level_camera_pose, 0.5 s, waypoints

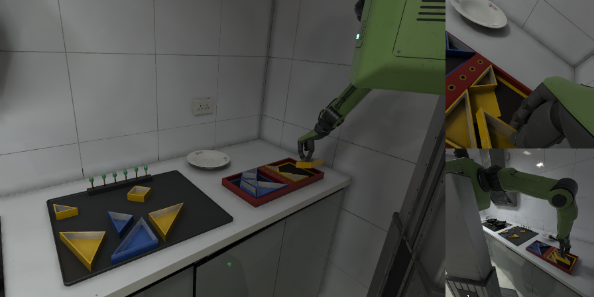R 385 454 1098, 8 99 -10, -60 13 79, 0, tips 14 38 124, 23 52 125, 6 52 125, -11 43 56. Base. Camera 550, 2 36 93, 100 -6 0
R596614524508599490440513579000t500500500i500500500m500500500r500500500 B500500500

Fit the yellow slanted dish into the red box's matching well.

R595621526503600496440505580000t500513496i498494497m499494497
